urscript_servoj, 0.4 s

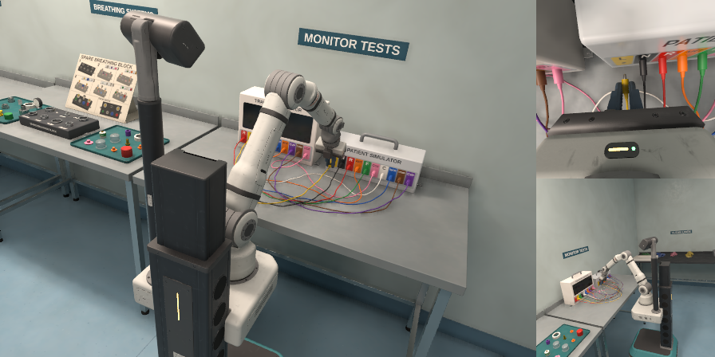R joints 13 25 100 8 31 -17, 670 -123 881, 41 -2 -91, -4 -100 0, 11. Torso joints 351. Base. Camera -748 -417 1557, 82 32 -47, 40 -91 7
servoj([0.2264, 0.4442, 1.7370, 0.1460, 0.5456, -0.2928])
rq_move(230)
set_torso([0.351])
set_base([0.000, 0.000, 0.0000])

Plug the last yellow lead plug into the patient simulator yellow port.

servoj([0.2265, 0.4556, 1.7269, 0.1581, 0.5428, -0.3145])
rq_move(255)
set_base([0.000, 0.000, 0.0001])
